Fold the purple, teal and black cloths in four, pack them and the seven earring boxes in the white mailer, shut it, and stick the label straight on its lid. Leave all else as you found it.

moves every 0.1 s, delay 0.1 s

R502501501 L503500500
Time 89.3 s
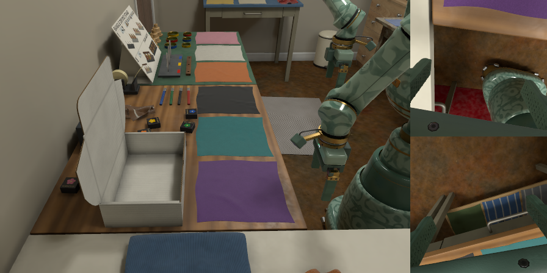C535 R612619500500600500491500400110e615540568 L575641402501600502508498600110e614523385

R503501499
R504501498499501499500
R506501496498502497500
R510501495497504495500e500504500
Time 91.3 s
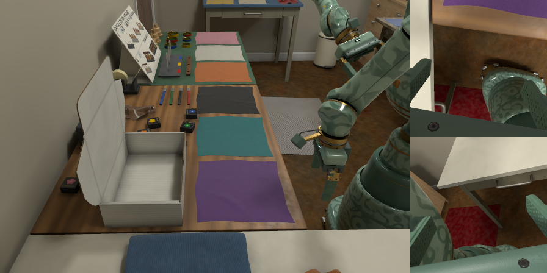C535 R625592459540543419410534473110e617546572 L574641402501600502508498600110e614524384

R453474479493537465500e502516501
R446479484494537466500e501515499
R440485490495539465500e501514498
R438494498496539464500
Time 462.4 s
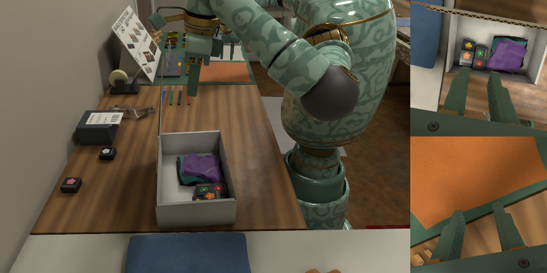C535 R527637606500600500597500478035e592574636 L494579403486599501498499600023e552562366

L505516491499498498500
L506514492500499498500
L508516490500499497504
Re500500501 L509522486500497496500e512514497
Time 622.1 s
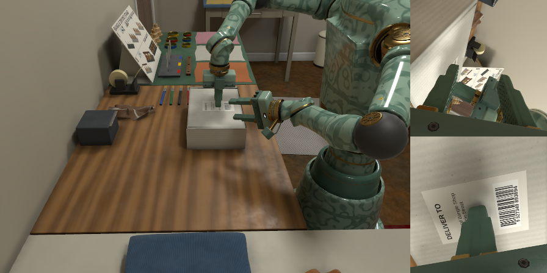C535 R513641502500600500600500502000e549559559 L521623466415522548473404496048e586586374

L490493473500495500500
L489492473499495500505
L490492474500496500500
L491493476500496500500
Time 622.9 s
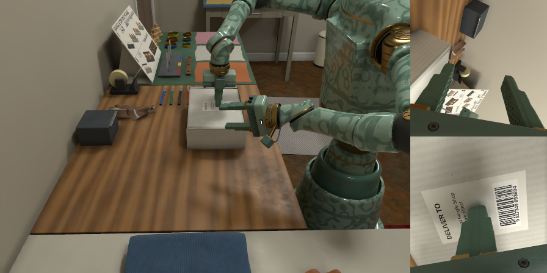C535 R513641502500600500600500502000e549558559 L513617445410522537473404493058e597580367

R513494500
R518495500
R520499500
R518503500e501495503
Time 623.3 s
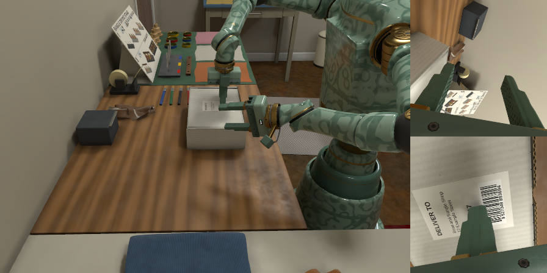C535 R519639502500600500600500502000e550555561 L513617444410522537474404493058e598580366

R511505500e500499500
R504506500e500502501
R501506500e499504499
R500505500e499504498
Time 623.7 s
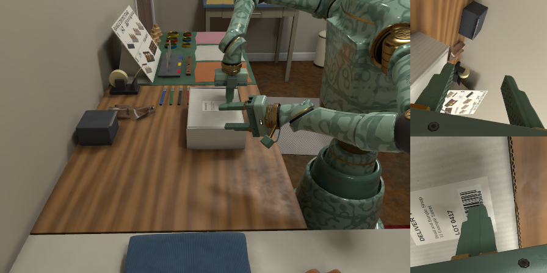C535 R523641502500600500600500502000e550555562 L513617444410522537474404493058e598580366

Re500502501
R500501500
hold
hold
hold
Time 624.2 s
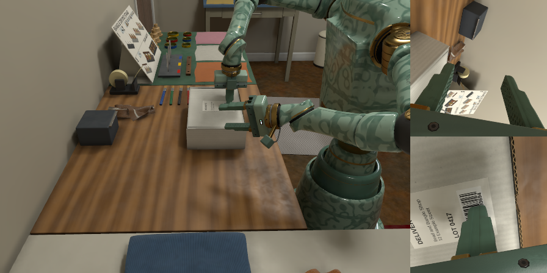C535 R523642502500600500600500502000e550556562 L513617445410522537474404493058e598580366

hold
hold
R500502500
R500503500
R500504500
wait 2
R500499500
R500494500500500500520
R497490498
R494489496499500500540
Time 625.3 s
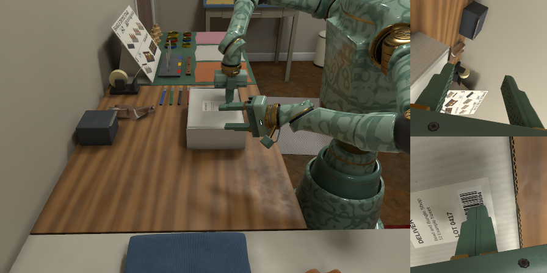C535 R523641502500600500600500502000e550555562 L513617445410522537474404493058e598580366

R489492492500500501540
R485495490500500503522
R484499490
R485502491
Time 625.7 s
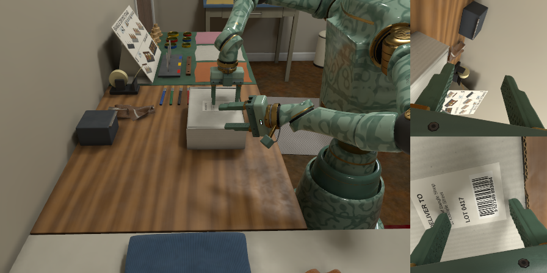C535 R519637498498600500600502502072e550555558 L513617444410522537474404493058e598580366

R490504494
R495506498
R498506500
R500506500
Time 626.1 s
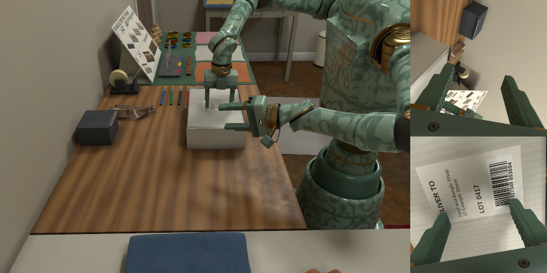C535 R514639496498600500600502502072e549558554 L513617444410522537474404493058e598580366

R501507500
R500507500
R500505500
hold
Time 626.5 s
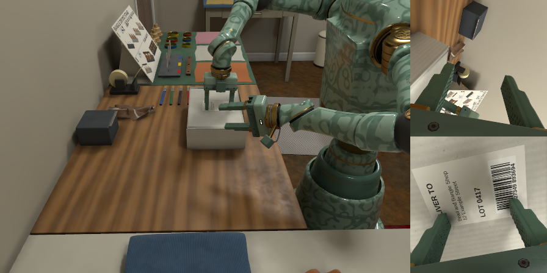C535 R514641496498600500600502502072e549559554 L513617445410522537474404493058e598579366

hold
R500500500
R500495501
R500491503
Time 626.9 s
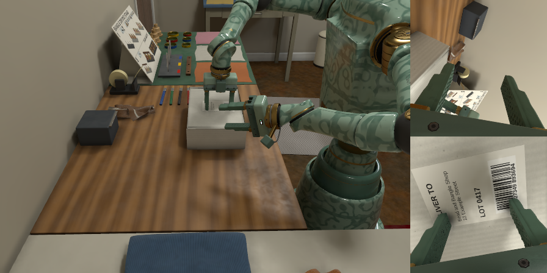C535 R514641496498600500600502502072e549559554 L513617445410522537474404493058e598580366

R501490507
R501492514
R500495521
R500499524
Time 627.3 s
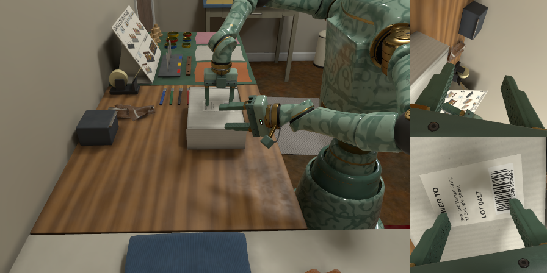C535 R514638499497600500600503502072e549556557 L513617444410522537474404493058e598580366

R500502523
R500504515
R500506507
R501507503
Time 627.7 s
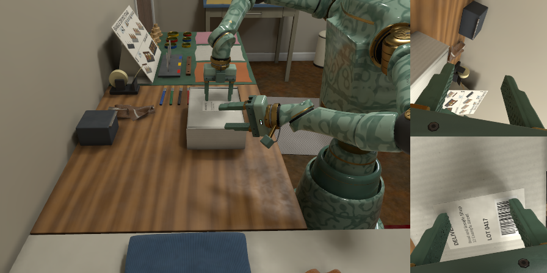C535 R513639508497600499600503502072e550555565 L513617445410522537474404493058e598580366

R501506501
R501506501
R500506500
R500505500
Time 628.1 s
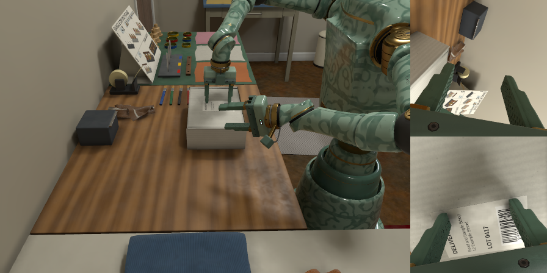C535 R514641509497600500600503502072e549557566 L513617445410522537474404493058e598580366

hold
hold
R500499500500500501503
R500493500500500501507
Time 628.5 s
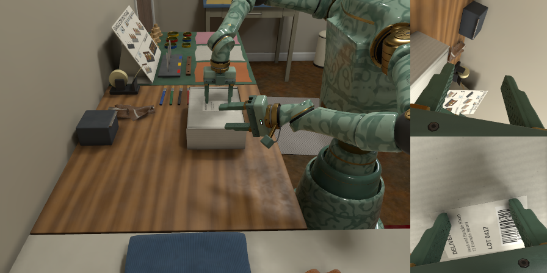C535 R514641509498600500600502502072e549557565 L513617445410522537474404493058e598580366

R500483501
R501474502500500501505
R501471503
R500471503500500500505
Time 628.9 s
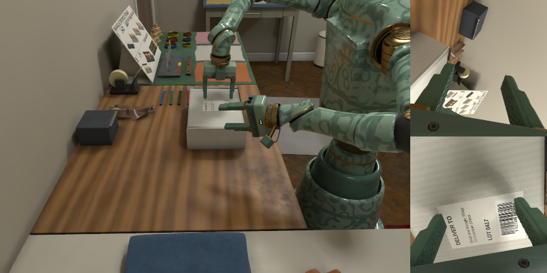C535 R514635509497600500600503502084e550553567 L513617445410522537474404493058e598580366

R500472505500500499500
R501472506500500499505
R501471507500500499500
R500472508500500499504
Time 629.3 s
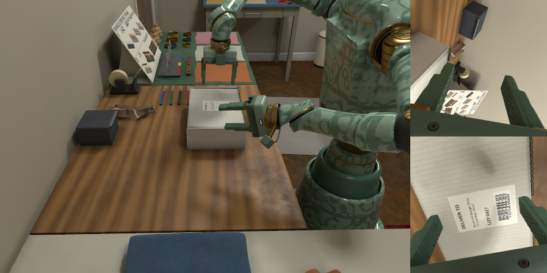C535 R514623511498600500600502502094e553546569 L513617445410522537474404493058e598580366

R500473508500500499500
R500475508
R500480506500500499500
R500486504
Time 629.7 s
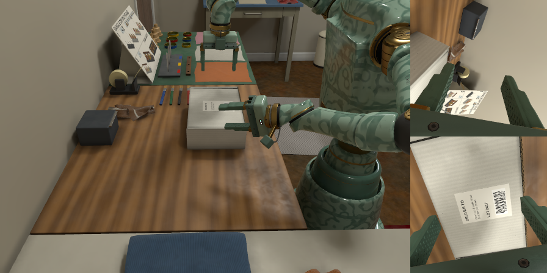C535 R514612514499600500600501502098e555540572 L513617445410522537474404493058e598580366

R501493502
R501497501501500500503
hold
hold
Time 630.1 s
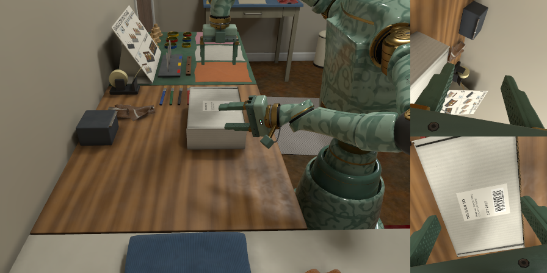C535 R514607516499600500600501502098e556538573 L513617445410522537474404493058e598580366

hold
hold
hold
hold
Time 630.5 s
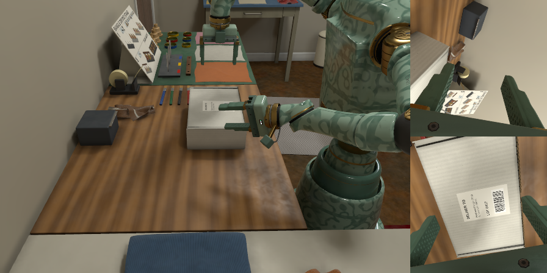C535 R514607516500600500600500502101e556538573 L513617445410522537474404493058e598580366

hold
hold
hold
hold
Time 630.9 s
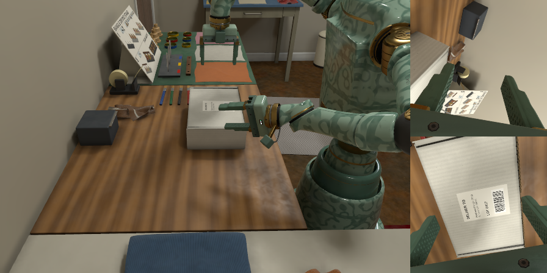C535 R514607516500600500600500502101e556538573 L513617445410522537474404493058e598580366

done
